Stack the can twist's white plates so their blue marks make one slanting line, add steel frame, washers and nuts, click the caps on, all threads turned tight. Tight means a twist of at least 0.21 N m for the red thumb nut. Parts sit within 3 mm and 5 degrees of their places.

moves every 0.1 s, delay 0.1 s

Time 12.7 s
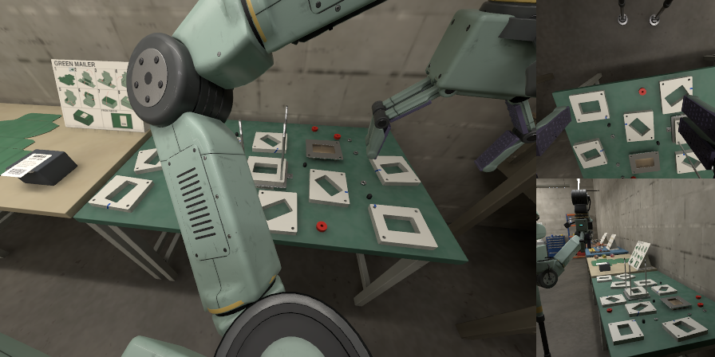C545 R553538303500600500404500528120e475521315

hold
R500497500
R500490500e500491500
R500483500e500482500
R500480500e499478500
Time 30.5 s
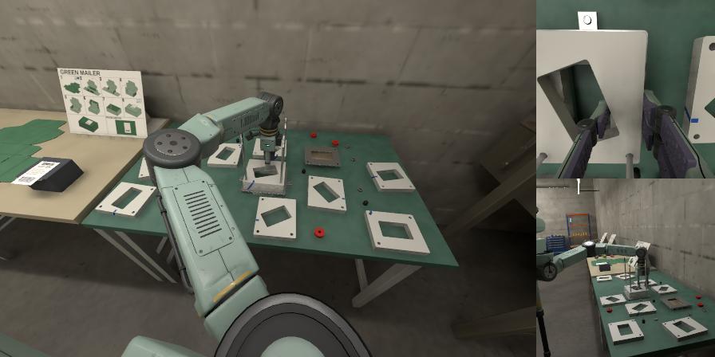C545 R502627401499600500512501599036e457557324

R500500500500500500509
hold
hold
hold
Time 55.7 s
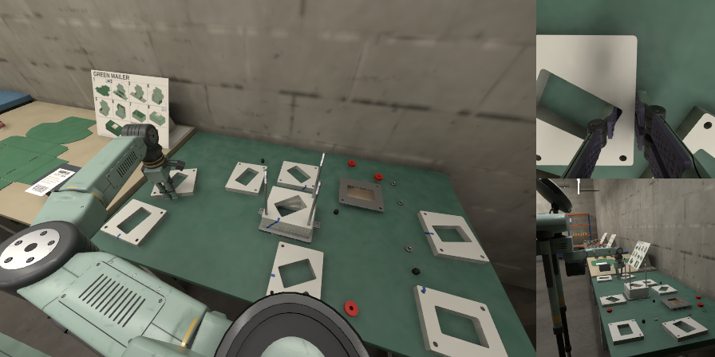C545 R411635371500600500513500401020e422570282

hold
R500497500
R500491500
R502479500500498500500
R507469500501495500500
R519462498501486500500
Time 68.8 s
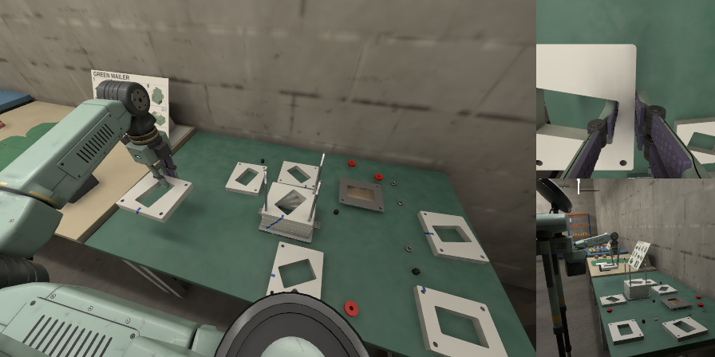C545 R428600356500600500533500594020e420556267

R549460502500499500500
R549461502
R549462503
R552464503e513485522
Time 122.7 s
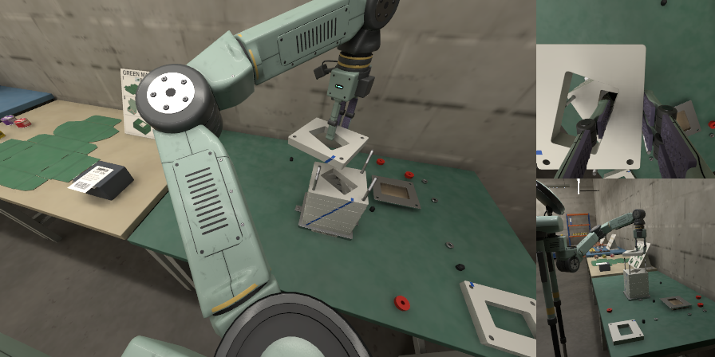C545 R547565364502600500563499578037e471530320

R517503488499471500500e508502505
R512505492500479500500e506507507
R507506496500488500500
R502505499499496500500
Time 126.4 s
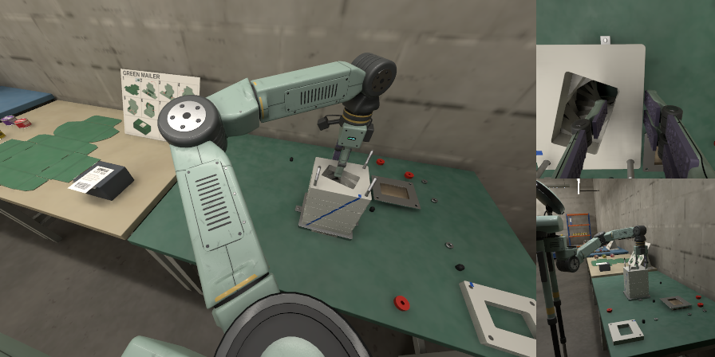C545 R554592360501600500529500596045e470543326

R500494500
R500486500
R500472499
R500462499
R502457499500501500500
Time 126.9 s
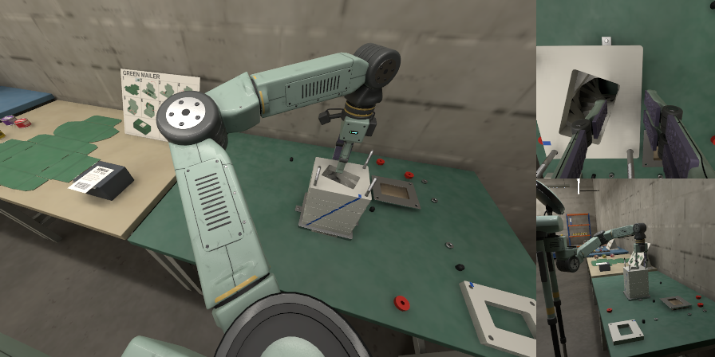C545 R554586359501600500529500596045e471540325

R508459497500505501504
R523471491500515501500
R538483485500525500500
R550492480500533500500e541504515
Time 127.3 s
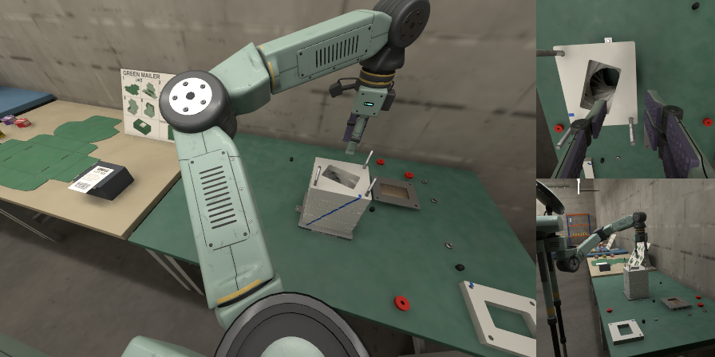C545 R558570358500600500538500592049e478533325

R554497478500536500500
R557500477500538500500
R557500477500538500500
R558500476501539500500
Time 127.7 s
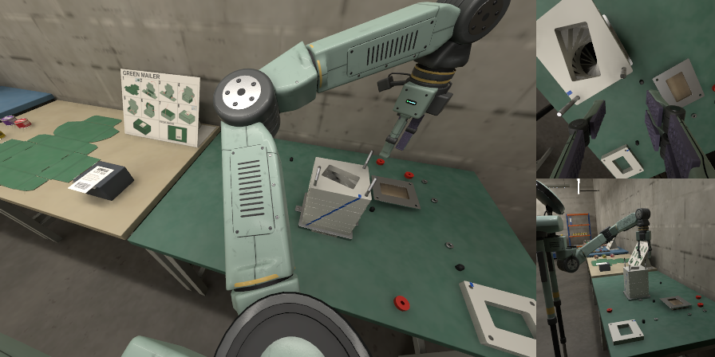C545 R580567349500600499579500562049e497535330

R557500476501538499500
R554500473500538499500
R551500471500538500500
R545499467501538499500
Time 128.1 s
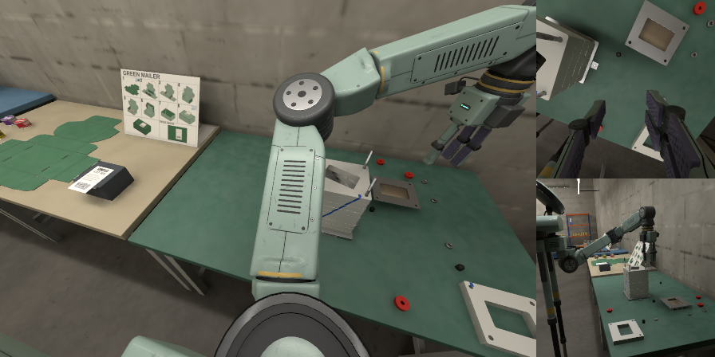C545 R604567338500600499600500509049e520536330

R541499461501539499500
R534499456501539499500e535506490
R527500452500537499500
R523500447500538499500
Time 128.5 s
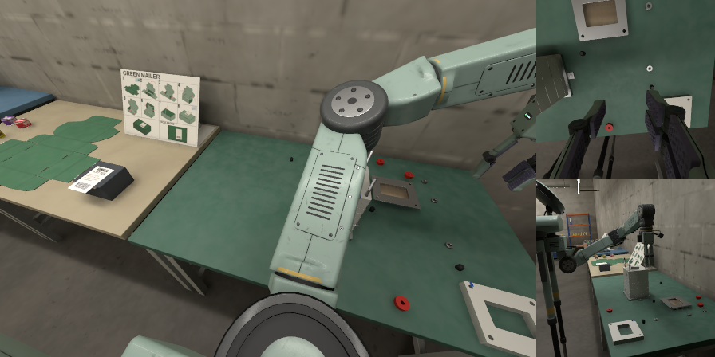C545 R622567322499600500589501454049e538538326

R519499443500538500500
R517499440500538500500
R516499441500537500500
R516501441500538499500
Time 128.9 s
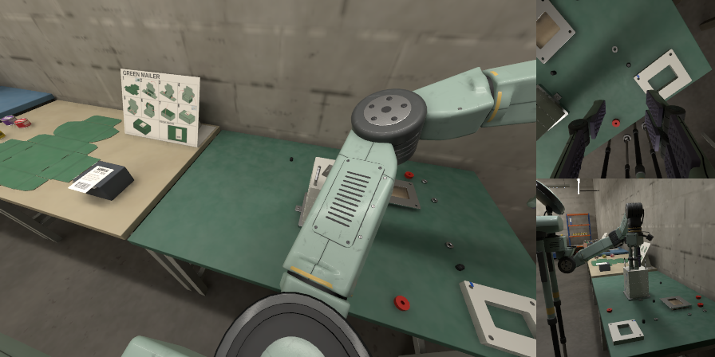C545 R630566299500600501551501414049e549539320

R515503444499536499500
R513510449499533500500
R511517458500527500500
R509527466500522500500
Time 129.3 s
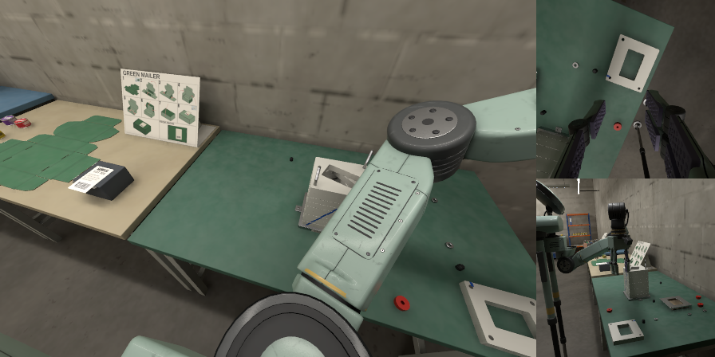C545 R636568275500600500501500400049e561540313

R508534473499517500500
R506543482499512500500e505514502
R503550490500507500500e500515507
R501558496
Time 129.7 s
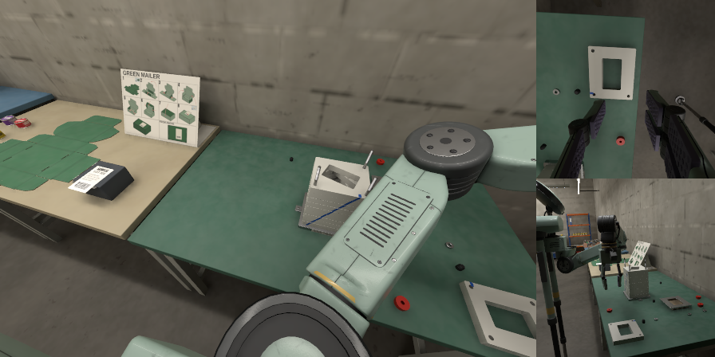C545 R640582263500600500474500403049e567546310

R500560499
R500558500499500499500
R500551501
R500538501
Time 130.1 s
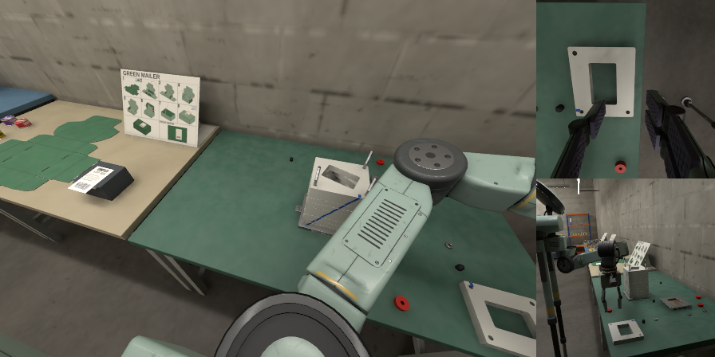C545 R640607261500600500471500404049e567557314

R500521500500500500500
R499509500
hold
hold
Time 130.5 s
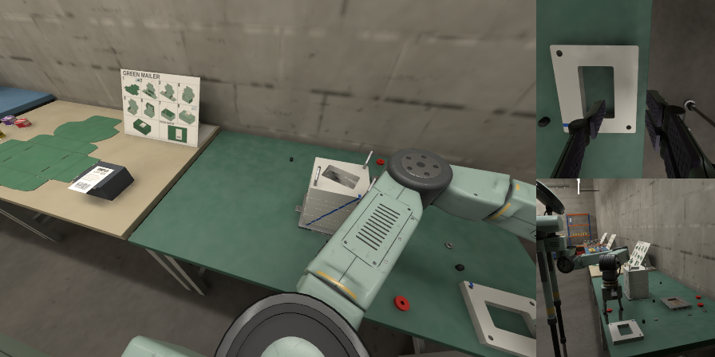C545 R640618262500600500471500404049e567562315

hold
Re500495499
Re498481497
Re496469495
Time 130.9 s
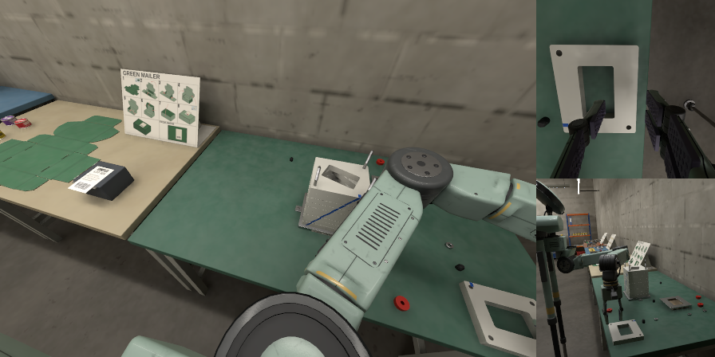C545 R640618262500600500471500404049e567561315

R500499499e496467493
Re496469492
Re497473491
hold
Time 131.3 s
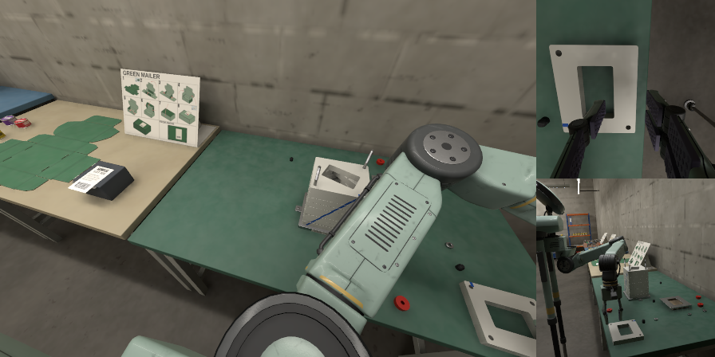C545 R640618261500600500471500404049e565548313

hold
R501500501
hold
hold
